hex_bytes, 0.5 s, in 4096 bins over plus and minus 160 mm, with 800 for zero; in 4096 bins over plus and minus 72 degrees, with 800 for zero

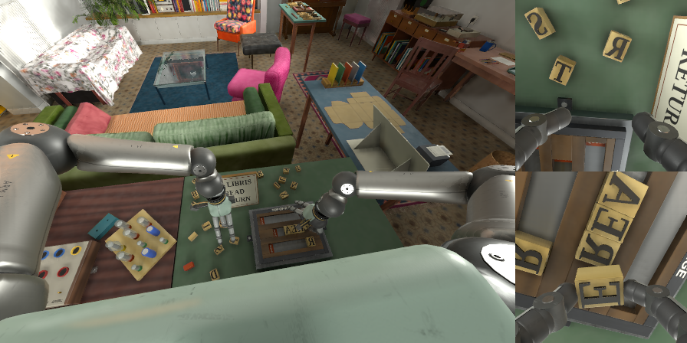R 208 719 246, -7 99 10, -58 -12 81, 33, tips 0 -27 145, 23 93 137, 0 24 147, -23 93 137. L -124 649 254, 5 100 0, -15 1 99, 48, tips 0 34 145, 23 -102 129, 0 -32 146, -23 -102 129. Base. Head -9 54. Camera 811, 0 81 58, 100 0 0

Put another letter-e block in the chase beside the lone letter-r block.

A645BA8267D37A2AB9DB6800800800800800800800800800800800800D799566757F68417F29F9800800800800800800800800800800800800800800800800800
